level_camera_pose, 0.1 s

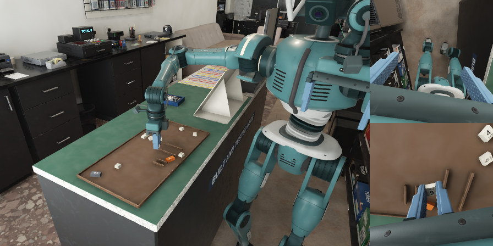R -99 534 806, -1 100 0, 17 0 99, 17. L 339 238 495, 0 100 0, -72 0 70, 110. Base. Camera 1440, 1 48 88, 100 -2 0
R475634452499600500517500599017 L585560374500600500428500570110 B500500500

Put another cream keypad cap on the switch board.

R476633470500600501520499598008
